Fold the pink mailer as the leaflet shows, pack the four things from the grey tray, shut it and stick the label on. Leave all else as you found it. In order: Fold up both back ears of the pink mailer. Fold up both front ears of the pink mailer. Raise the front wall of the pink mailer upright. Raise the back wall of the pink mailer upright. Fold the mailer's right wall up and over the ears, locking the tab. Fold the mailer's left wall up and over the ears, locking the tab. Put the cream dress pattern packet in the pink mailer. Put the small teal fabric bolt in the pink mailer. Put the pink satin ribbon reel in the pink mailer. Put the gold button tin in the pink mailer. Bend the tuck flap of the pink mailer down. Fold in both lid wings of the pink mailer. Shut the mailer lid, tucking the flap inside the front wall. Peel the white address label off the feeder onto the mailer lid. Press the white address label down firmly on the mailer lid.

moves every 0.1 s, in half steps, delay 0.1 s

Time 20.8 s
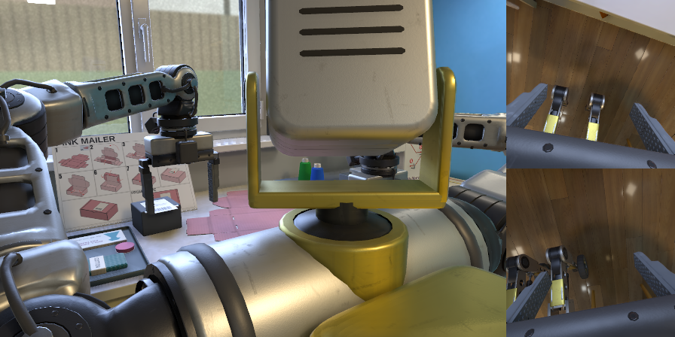C512 R554573419500600500586500551110e621524392 L464553412500600500586500551110e428511351

hold
R500496500 L500496500
R500484500e500484500 L500484500e500484500
R500470500e500470500 L500470500e500468500
R500458500e500458500 L500458500e500458500
R500450500e498452499 L500450500e503454500
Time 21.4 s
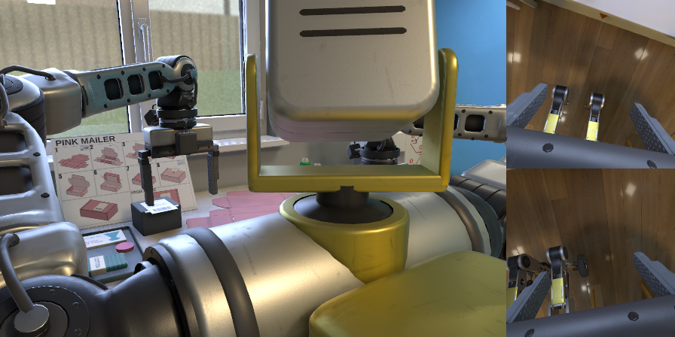C512 R554569419500600500586500551110e621520392 L464548412500600500586500551110e428507351

R500448500e498452499 L500448500e503456500
R500456500e500458500 L500456500e500460500
R500462500e500460500 L500462500e500460500
R500464500e500462500 L500462500e500460500
R500462500e500462500 L500462500e500462500
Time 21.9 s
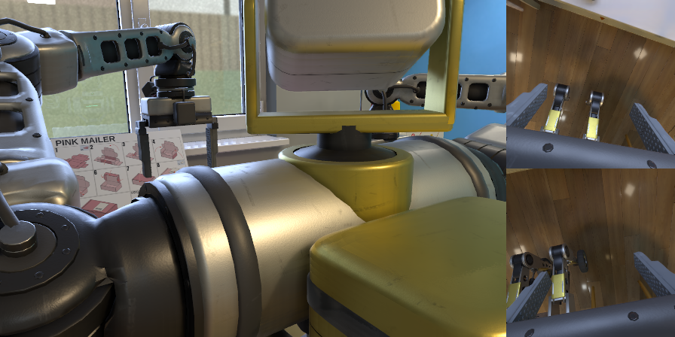C512 R554556419500600500586500551110e621508391 L464536413500600500586500551110e428495351

R500462500e500462500 L500462500e500462500
R500462500e500462500 L500464500e500462500
R500462500e500462500 L500462500e500462500
R500466500e502464501 L500466500e497464500
R500476500e502470501 L500476500e494468501
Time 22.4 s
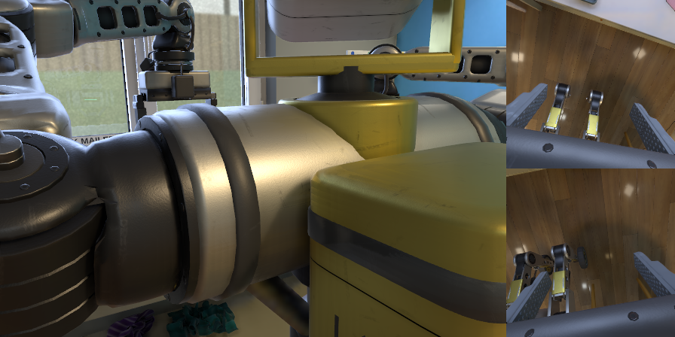C512 R554545419500600500586500551110e621498391 L464525413500600500586500551110e428485351

R500490500 L500490500
hold
hold
hold
hold
L500498500
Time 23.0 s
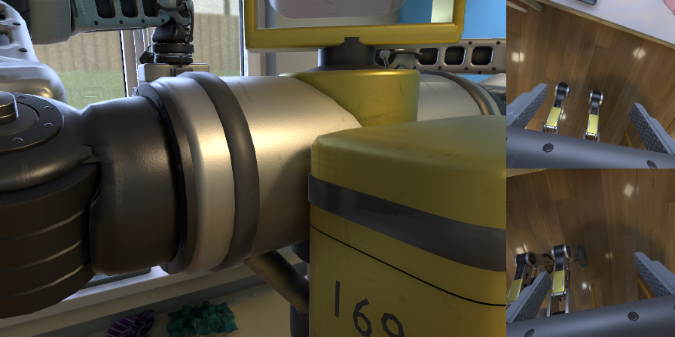C512 R554543418500600500586500551110e621494392 L464523412500600500586500551110e428481351

B501500495
B502500486
B503500476
L502500501 B504500467
R501500498 B505500459
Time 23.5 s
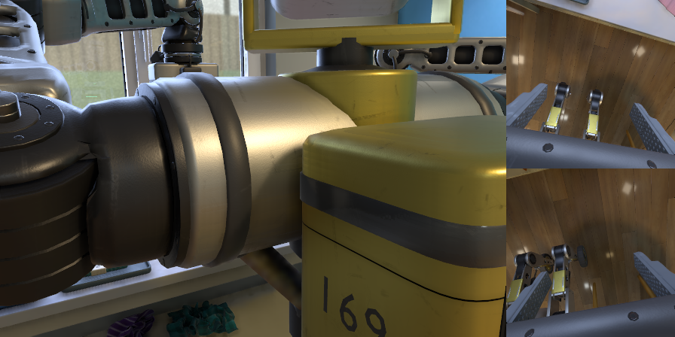C512 R559543417500600500588500547110e624494388 L468523416500600500588500547110e429481355

B506500450
B507499443
R503500500 L502500501 B507499436
B508499431
B509500426
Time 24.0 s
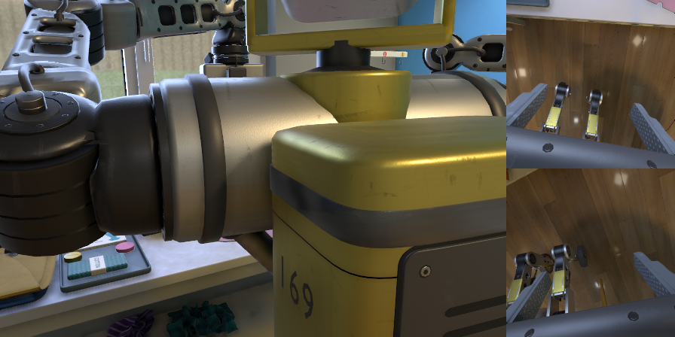C512 R579543410500600500596500527110e635495369 L490523428500600500596500527110e438481376

B509500423
L500500500 B509499421
B510499420
B510499421
B509500422
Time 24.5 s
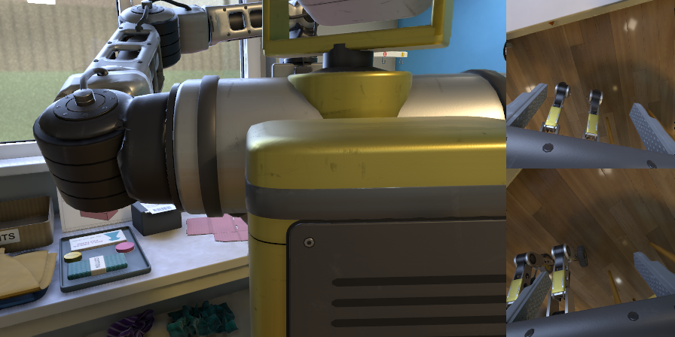C512 R603543393500600500600500498110e645495338 L523523436500600500600500497110e458481401

B509500425
B509499429
B508499434
B507499439
B506500446
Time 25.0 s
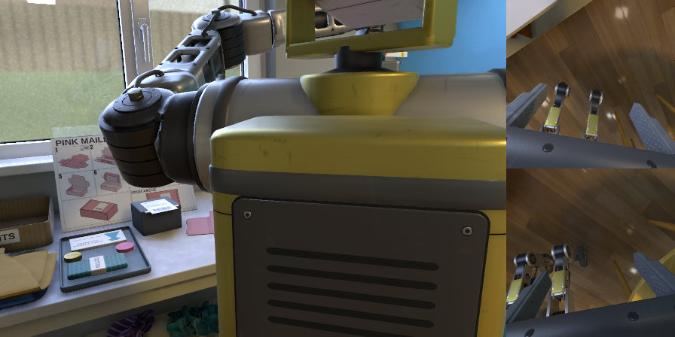C512 R619543371500600500596500471110e644495306 L555523435500600500596500471110e483481419

B505500455
R499500502 B504500463
L497500500 B504500472
B503500481
B501500491
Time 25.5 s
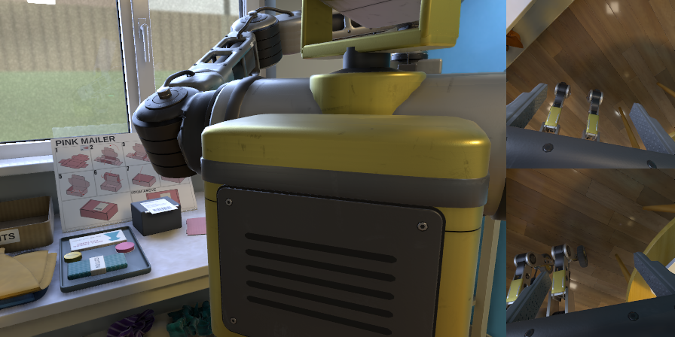C512 R626543358500600500590500457110e640494289 L571523431500600500590500457110e499481426

R499500502 B504500498
B512500501
B524500501
L502502504 B535500500
B545500500
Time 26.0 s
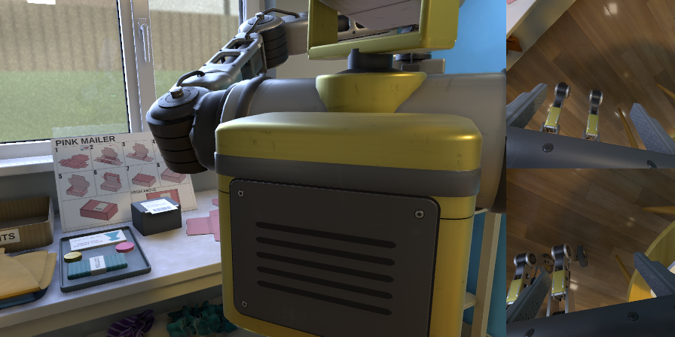C512 R629543364500600500590500456110e642494292 L574523436500600500590500456110e502481432

R502500501 B553500500
B559500500
B563500500
B565500500
B565500500
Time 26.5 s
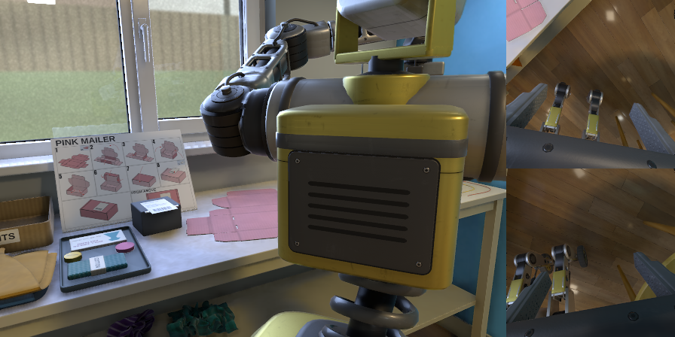C512 R642543392500600500590500456110e655494318 L588523465500600500590500456110e515481458

B563500500
B558500500
B552500500
B545500501
B535500501
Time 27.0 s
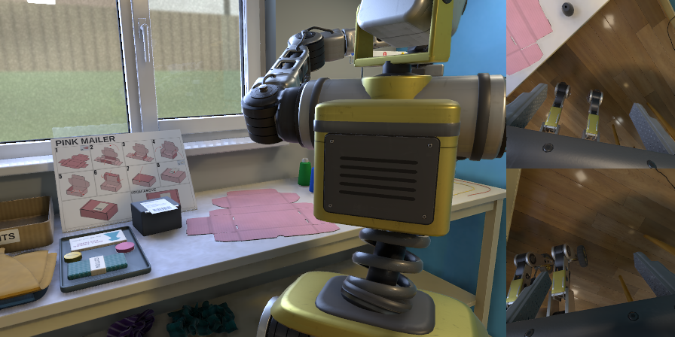C512 R657543421500600500590500456110e669494348 L602523494500600500590500456110e530481488

B525500500
B513500500
B504500502
B500500509
B502500519
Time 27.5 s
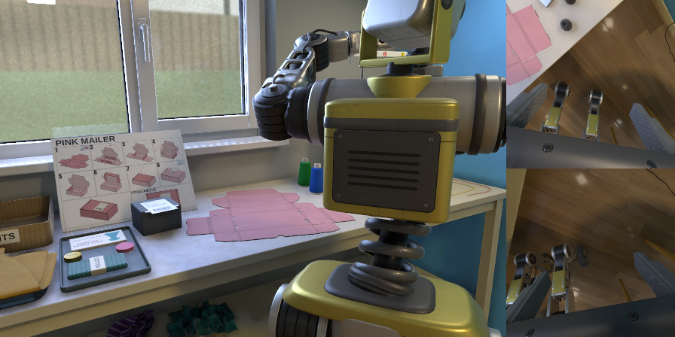C512 R661543430500600500590500457110e675494359 L606523502500600500590500457110e535481499

B504500530
L497500503 B506500541
R499500502 B506500550
B507501558
L499500502 B508501565
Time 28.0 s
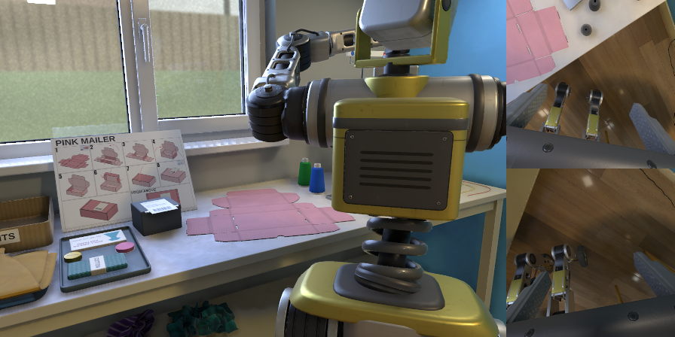C512 R656543448500600500596500470110e680494377 L591523511500600500595500470110e523480497

R499500502 B509500571
B509500575
B509501577
R499500502 B509501578
B509501578
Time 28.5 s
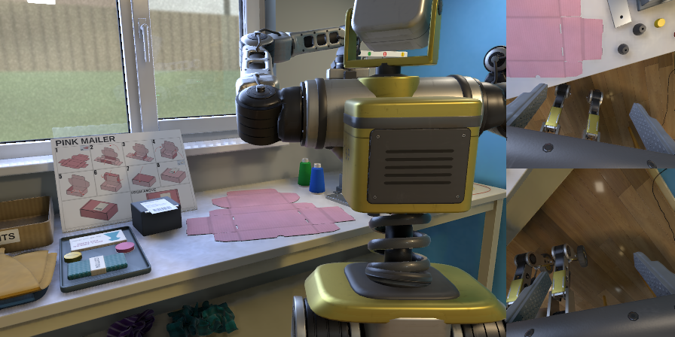C512 R640543479500600500600500498110e683493416 L560523522500600500600500498110e500481490

B509501576
B509500572
B508500567
B507500560
B506501553
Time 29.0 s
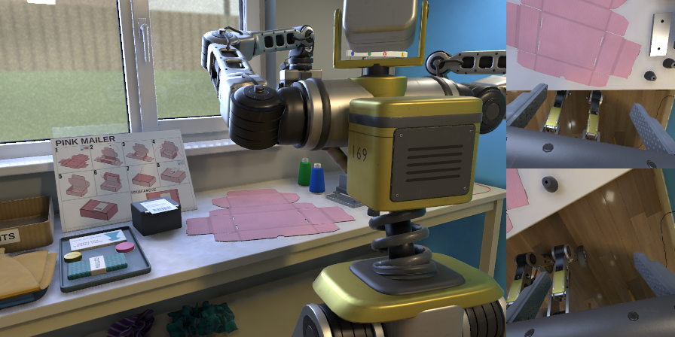C512 R617543505500600500597500525110e675493457 L529523524500600500597500525110e478481476

R501498498 B505500544
B504500534
L503500500 B503500524
B502500513
R501500498 L502500501
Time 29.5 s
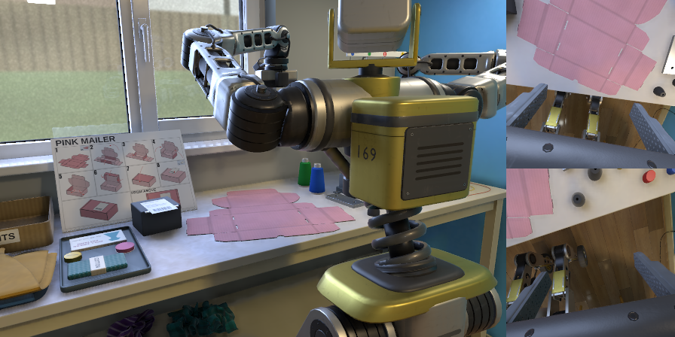C512 R604543514500600500592500538110e666493477 L513523521500600500592500538110e469481466

hold
hold
hold
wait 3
L503500500501500498500
L509502502501498496500
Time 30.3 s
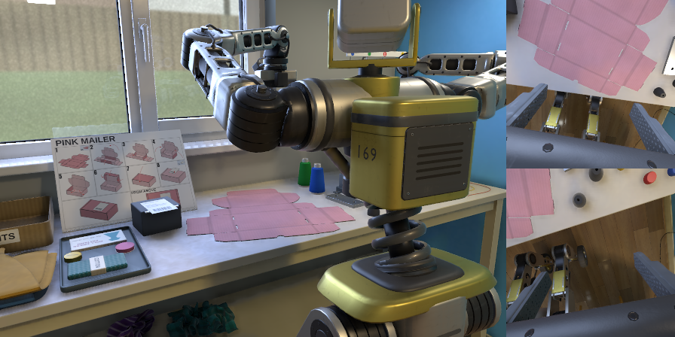C512 R604543514500600500592500539110e666494478 L513523521500600500592500538110e469481466

L516502503502496491500
L523504506503496487500e498500499
L529504505503494484500e497498497
L536502506503492480500e496502499
L543500507504490475500e493504499
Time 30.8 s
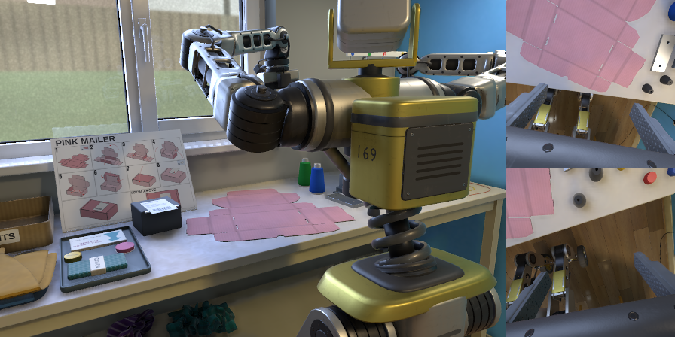C512 R604543514500600500592500539110e666494478 L518524522509600502591491542110e468481466

L549498509504488473500e493504497
L555496508504486470500e493506499
L559492509503484464500e491506498
L561484510501480460500e490504497
L564476510498478458500e490504497
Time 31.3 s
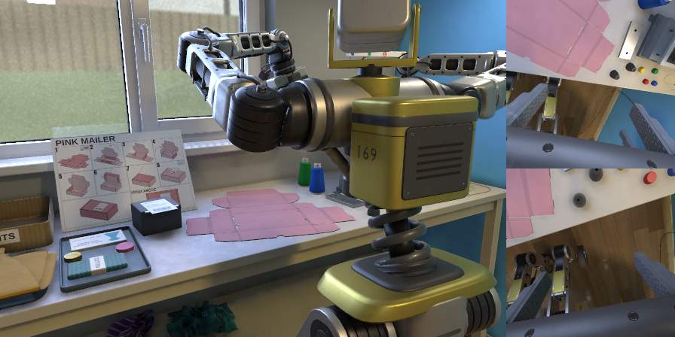C512 R604543514500600500592500539110e666494478 L532523525535593509579465551110e466482466

L565470511496476453500e488506498
L566464514494472449500e487508497
L562456516491470447500e487510497
L555448518488468444500e487510497
L549440522485466442500e485510496
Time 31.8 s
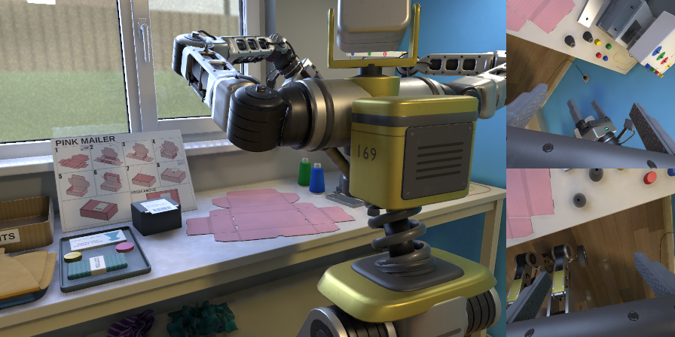C512 R604543514500600500592500539110e666494478 L550514528569570518542441569110e464484465

L540436527482464439500e485510496
L528432533478462438500e487506494
L511430537474460436500e485510496
L497430542473458435500e484512495
L482438547469456434500e485512496
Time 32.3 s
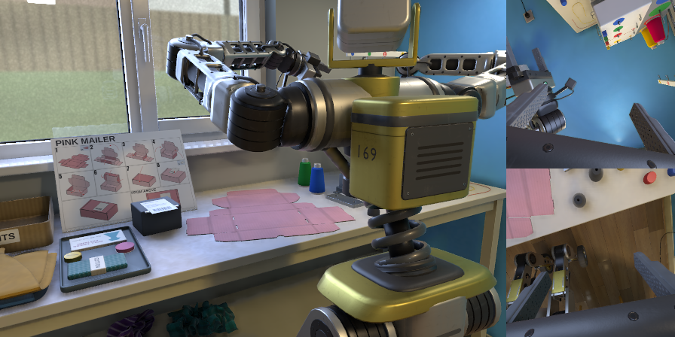C512 R604543514500600500592500538110e666494478 L559496536588529538481449584110e460486464

L466446552466456434500
L449456554464454433500
L435468556464452433500
L422484553464450433500
L410502548463450434500
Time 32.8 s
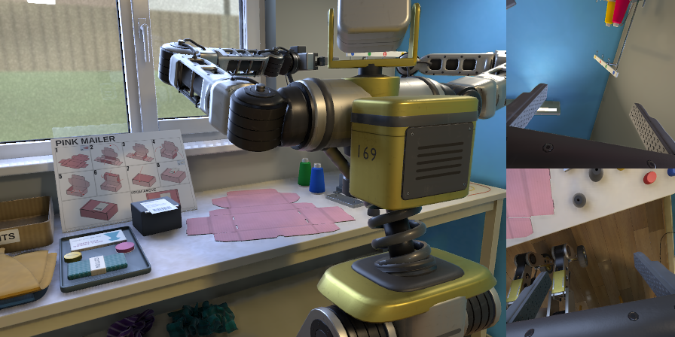C512 R604543514500600500592500538110e666494478 L548483550571494570430506571110e456488462

L398518544462448436500
L393534535462446439500
L389548524464444440500e488512496
L383560514464440440500e491506495
L381566507460436437500e497502497
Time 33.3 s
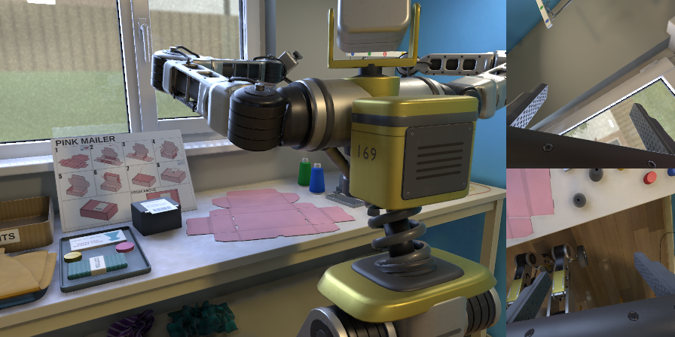C512 R604543514500600500592500539110e666494478 L521489560523495597430569520110e452492461

L387568504457434432500e505502504
L405562501459436429500e514500511
L431554493463442432500e520494513
L456550485463448434500e523494516
L475548477463450437500e526498518
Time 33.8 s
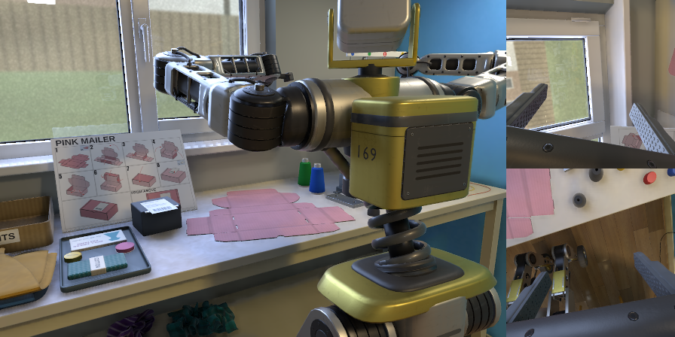C512 R604543514500600500592500538110e666494478 L493507560475535590492592462110e454492462

L487552472463452437500e523498516
L495556465465450438500e520502513
L495562458465446438500e512506510
L497570456464444440500e508514509
L491568460467442445500e501518506
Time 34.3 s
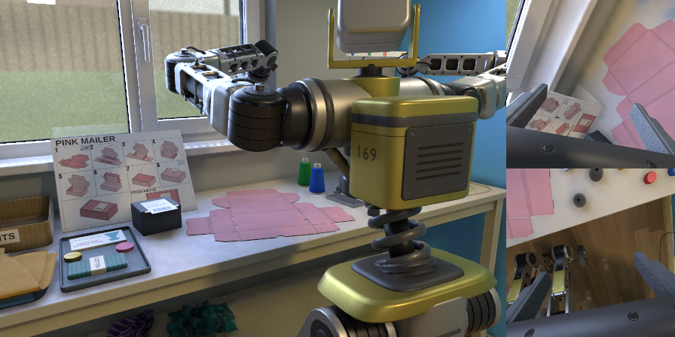C512 R604543514500600500592500539110e666494478 L489522552473578557563559450110e459492466

L492564463472442455500e498524506
L491558467474444462500e496524505
L491552470478448467500e493522502
L491546473480454474500e491518498
L494540475482458478500e493518499
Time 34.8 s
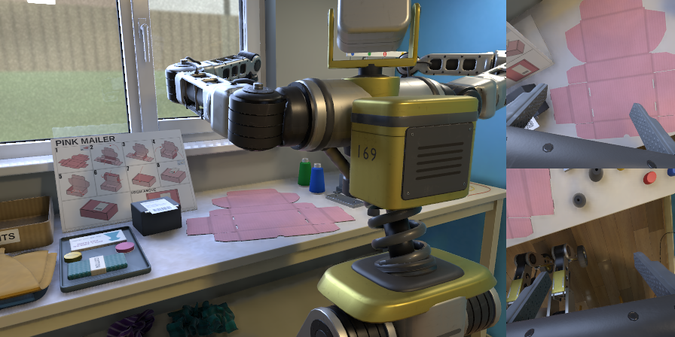C512 R604543514500600500592500538110e666494478 L487538542490597523598514485110e458498467

L496534479482462481500e497518503
L497528482484468485500e497514500
L497524485486474489500
L497516488489478491500
L499512489491484492500
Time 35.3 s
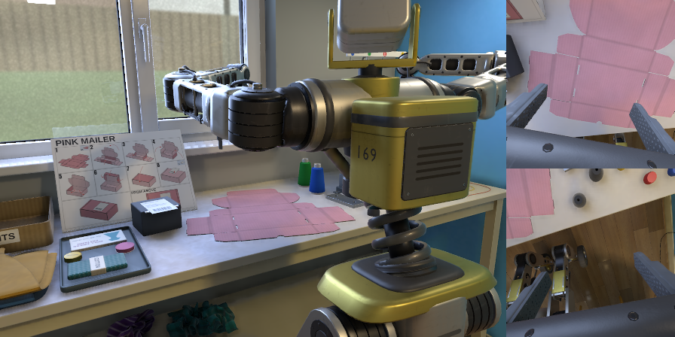C512 R604543514500600500592500539110e666494478 L486547536502600506598497518110e457503467

L499510492494490495500
L500506497497494497500
hold
hold
hold
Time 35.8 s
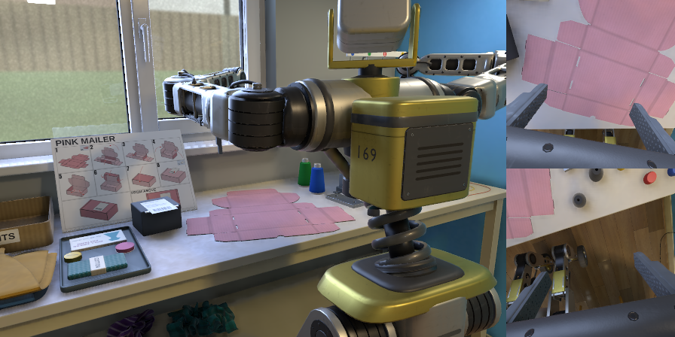C512 R604543514500600500592500538110e666494478 L486549535505600501596495527110e457504467

R498500499
R494500498499504504500
R483502496496510512500
R469502493492516519500e503508500
R456500491489524527500e504510498
R445494489484532536500e505516497
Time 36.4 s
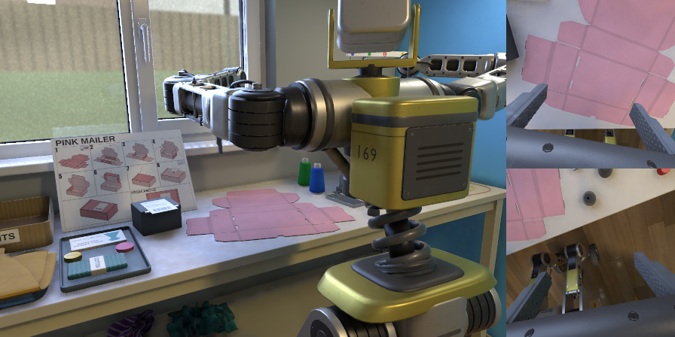C512 R599543513489599496595511529110e666495478 L486549535505600501596495527110e457504467

R432488489478538544500e507524498
R422476492471544549500e504526501
R414462495462550554500e506534502
R409446501452556559500e505538504
R409428511443560562500e502538507
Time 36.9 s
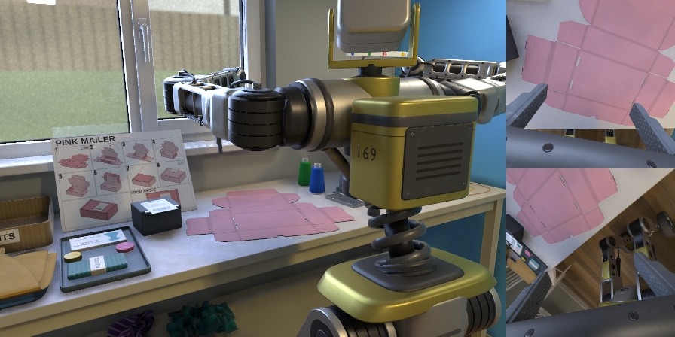C512 R578537511443581485582554481110e668501478 L486549535505600501596495527110e457504467

R413410522432562563500e500536510
R423396538417560565500
R437388557405558567500
R453388575394554569500e491536518 Le501500498
R471394594382550567500e487532526
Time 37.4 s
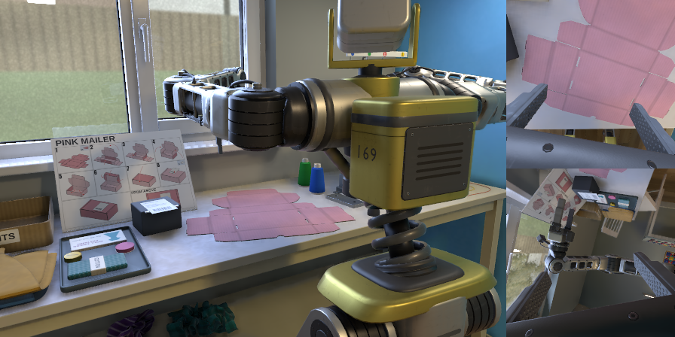C512 R558510521403521491516538409110e667513481 L486549535505600501596495527110e457504467

R485408611375542566500e485532529
R496436620368534566500e481532531
R503466628363528562500e474528536
R501498629362524561500e473524537
R498530621361522558500
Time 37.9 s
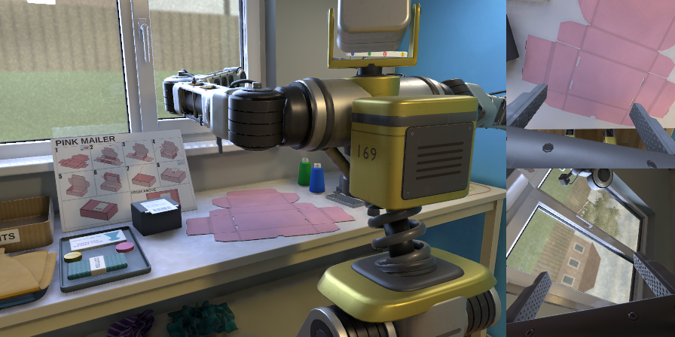C512 R556493552409475534496425434110e662521489 L486549535505600501596495527110e457504467

R491562608362520554500
R483584589366520549500e461512543
R476602568372520541500e462502541
R475610544380524535500e462498538
R477612522389526526500e460492537
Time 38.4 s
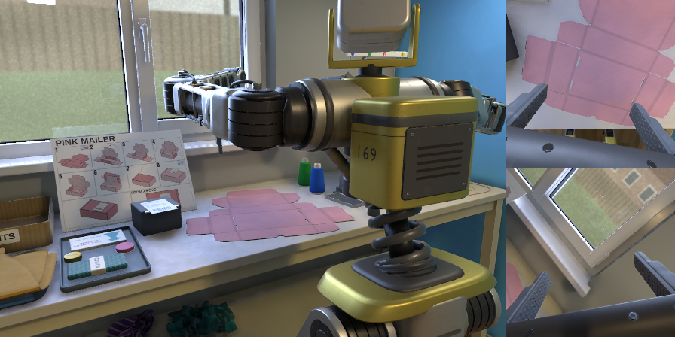C512 R551513576426506567536419547110e652524500 L486549535505600501596495527110e457504467

R479610504397528517500e462486534
R483602489406530509500e465482531
R489590476418530503500e465482528
R495576468427530498500e467478525
R499564466437530493500e470482522
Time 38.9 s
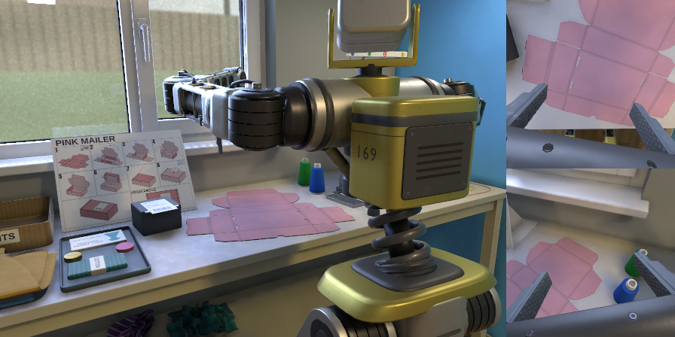C512 R546541574441557558562486577110e643521509 L486549535505600501596495527110e457504467

R505552465446526490500e472482519
R508542465455524489500e479484514
R509530469463522491500e480484512
R507522475472518490500e485488509
R508516481479512491500e489488507
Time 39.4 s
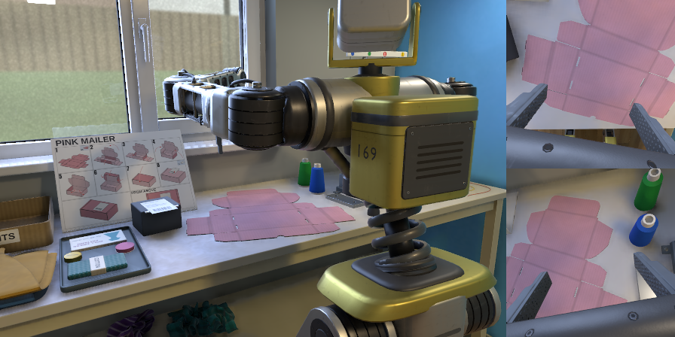C512 R548553565459583538579511561110e636516514 L486549535505600501596495527110e457504467

R504510485487508494500
R503504493493504497500
hold
hold
R496514499490508497487 L474526513506502499482
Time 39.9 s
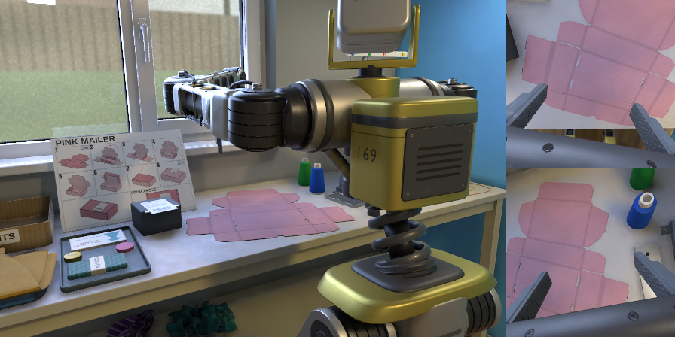C512 R549554563464587532582513555110e634514515 L486549535505600501596495527110e457504467

R491528495479516491475 L447552524511506499463
R488534496476520488500 L433564529514508498500e474528484
R491532495476520488462 L438560530516508500481
R494532495476518488500 L443562526516508500500
R491534495476518488460 L449568526513506500493
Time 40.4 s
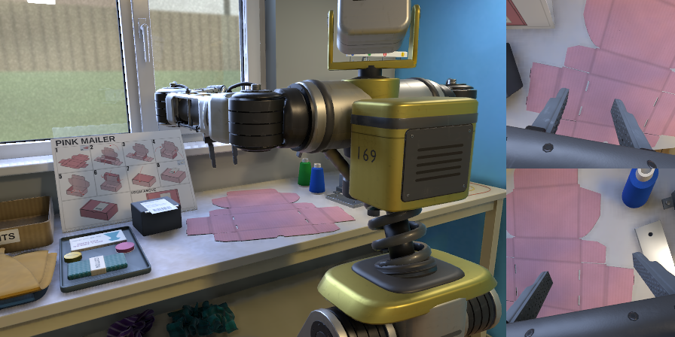C512 R547562562476595519591515539092e625515518 L472563541506599512597491520057e452510465

R491540495476518488483 L458576520510504500500
R491546495476518488483 L472582513508504499500
R494562495479518488500e454516509 L484586507
R494578495482514491500e459524506 L495582503
R496588499491508495500 L502552501
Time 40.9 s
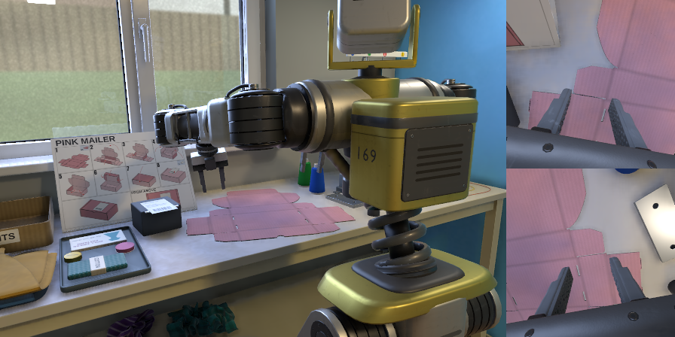C512 R545576560489599501597511520051e613518521 L463585545508598519598489516050e451522463

R500588500
R501554498
R500516500
hold
hold
R496544502 L499544502
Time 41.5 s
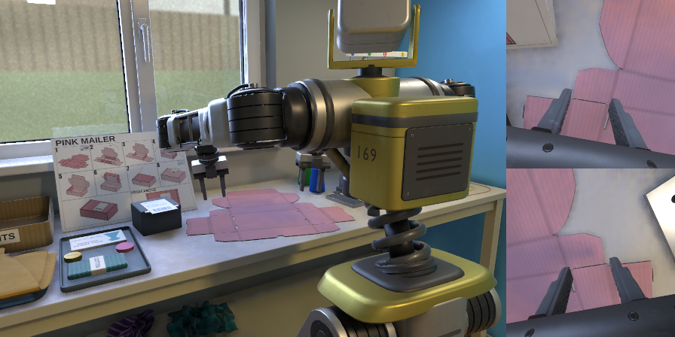C512 R544590560490599499598510518051e609525521 L464589545508598519598489517050e453525464

R495584503 L499584504
R496578502 L502580504
R499544502 L500544503
R498518499 L500518500
R500518500
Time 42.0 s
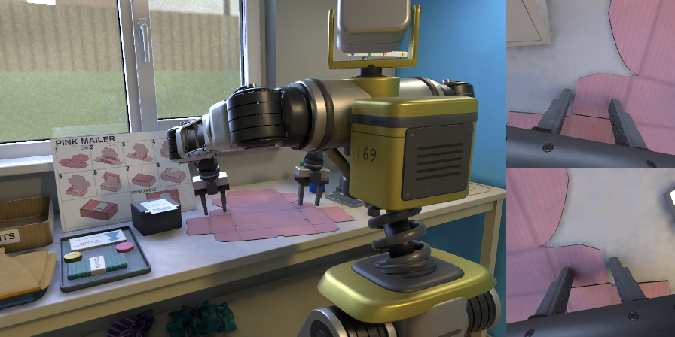C512 R543603561490599499598510518051e605532520 L464603546508598519598489517050e458533465

L498516499
hold
R498516499 L500514500
R497512497498500499500 L503510500497500503500
R494508498499500494500 L506506499498500506500e502490504
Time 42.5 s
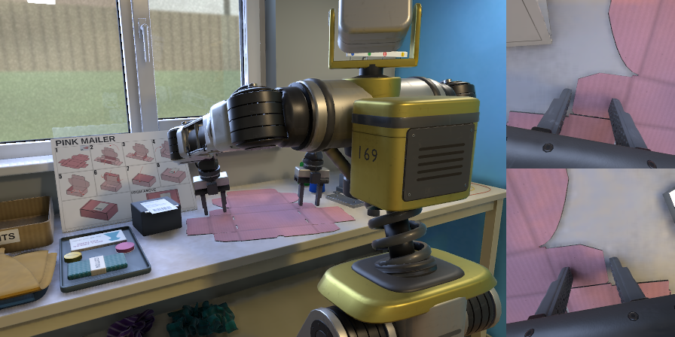C512 R543603561491600499598509518051e605532520 L464603546506598519598491517050e458533465

R490506497 L510504500499500504500
R485504496 L514502501
R485504496 L513502503
hold
L504502501500500497500
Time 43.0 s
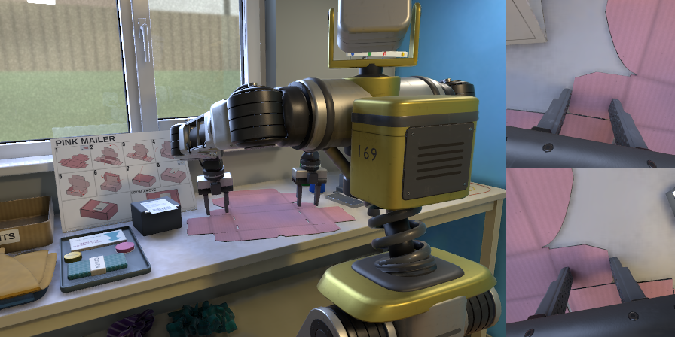C512 R542603561495600499598505518051e602532520 L465603546502598518598495517050e459531466

hold
L507502498
R496504492499494502500 L511502483494496498500
R500502490499490502500 L518502468488490496500
R503502487497488503500 L524502460485488493500
